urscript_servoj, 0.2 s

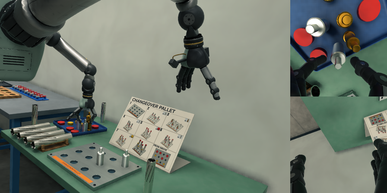R joints 143 64 -133 105 -74 10 37, 563 -425 425, 35 0 -94, 1 100 0, 126, tips 0 -75 145, 23 74 147, 0 74 147, -23 74 147. L joints 89 54 -123 95 -56 -4 -75, 488 369 78, 0 2 -100, 91 -42 -1, 45, tips 0 32 145, 23 -100 131, 0 -31 146, -23 -102 129. Torso joints 876. Base. Camera -30 -970 524, 56 81 -18, 83 -55 12
servoj([2.5044, 1.1196, -2.3288, 1.8241, -1.2882, 0.1757, 0.6435]) # right
rq_move(0) # right
set_thumb([0.000, -0.075, 0.145]) # right
set_index([0.023, 0.074, 0.147]) # right
set_middle([0.000, 0.074, 0.147]) # right
set_ring([-0.023, 0.074, 0.147]) # right
servoj([1.5529, 0.9400, -2.1538, 1.6553, -0.9841, -0.0733, -1.3063]) # left
rq_move(163) # left
set_thumb([0.000, 0.032, 0.145]) # left
set_index([0.023, -0.100, 0.131]) # left
set_middle([0.000, -0.031, 0.146]) # left
set_ring([-0.023, -0.102, 0.129]) # left
set_torso([0.876])
set_base([0.000, 0.000, 0.0000])

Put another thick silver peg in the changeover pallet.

servoj([2.5054, 1.1209, -2.3289, 1.8254, -1.2888, 0.1753, 0.6435]) # right
servoj([1.5215, 0.9276, -2.1558, 1.6319, -0.9541, -0.0828, -1.3152]) # left
rq_move(172) # left
set_thumb([0.000, 0.028, 0.145]) # left
set_index([0.023, -0.102, 0.129]) # left
set_middle([0.000, -0.028, 0.146]) # left
set_ring([-0.023, -0.102, 0.130]) # left
set_base([0.000, 0.000, 0.0003])
